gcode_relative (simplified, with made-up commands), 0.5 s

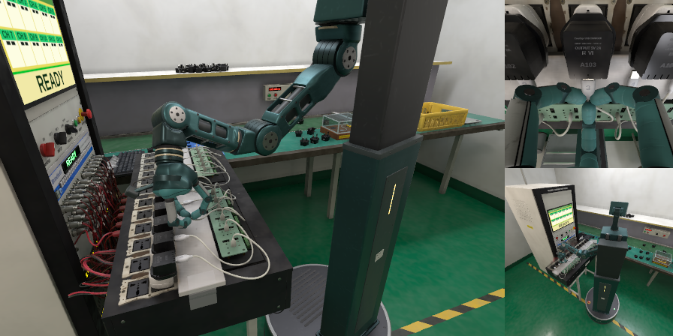R 40 534 163, -6 -20 -98, 66 -75 11, 7, tips 0 -13 136, 9 5 136, -10 6 136. Base. Camera -482 729 540, 74 -54 -41, -60 -80 -2

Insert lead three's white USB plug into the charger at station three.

G91 G1 X3.0 Y8.8 Z1.6 A0.0 B0.0 C0.0 S0.0
M100 (thumb) 0.0 -0.9 0.7
M100 (index) 3.1 2.0 2.7
M100 (middle) -2.7 1.4 2.1
